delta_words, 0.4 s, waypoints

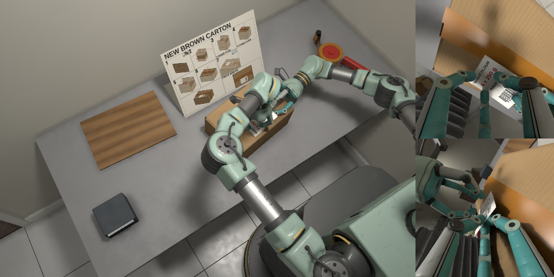R 234 1091 594, -73 24 -64, 19 97 16, 0, tips 0 -8 147, 6 4 146, -6 4 146. L 170 1080 537, 0 100 0, -20 0 98, 37, tips 0 27 146, 23 -13 146, -23 -13 147. Base. Camera 1252, 0 92 40, 100 0 0

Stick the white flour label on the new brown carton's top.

R down 5 away 1 tipaway 0t500509496i491494494m510494494 L right 2 down 25 away 2 tipaway 0 open 1t500500500i500500500m500500500 B500500499
